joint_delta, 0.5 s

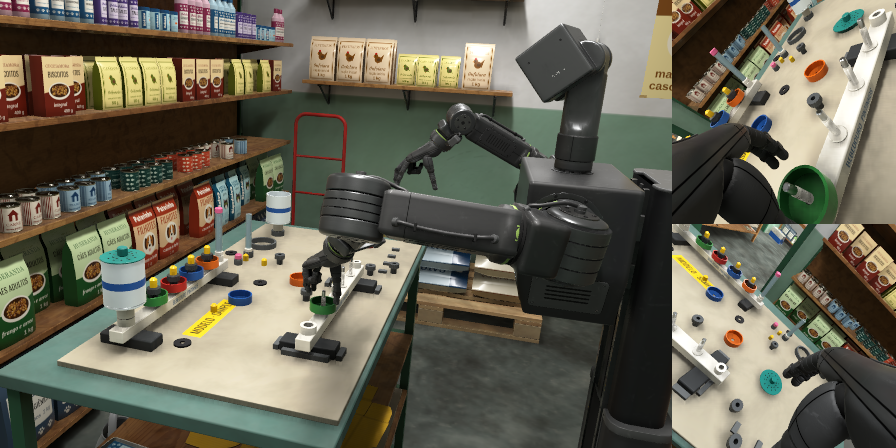R joints -65 72 93 123 88 -81 16, 364 -450 284, 0 0 -100, 100 0 0, 81, tips 13 -11 103, 20 89 104, 5 90 105, -8 34 56, -18 33 50. L joints 99 16 -113 103 56 -50 72, 500 -66 108, 0 0 -100, -83 55 0, 68, tips 13 1 105, 20 -80 105, 5 -79 105, -8 -34 51, -18 -33 46. Torso joints 754. Base. Camera 207 1061 598, 23 -93 -28, -97 -25 5

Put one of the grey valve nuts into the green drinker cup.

R499498498501499503500500t500500500i500500500m500500500r500499500l500500500 L575656496612536455514501t500500500i500500500m500500500r500500504l501501504 T502
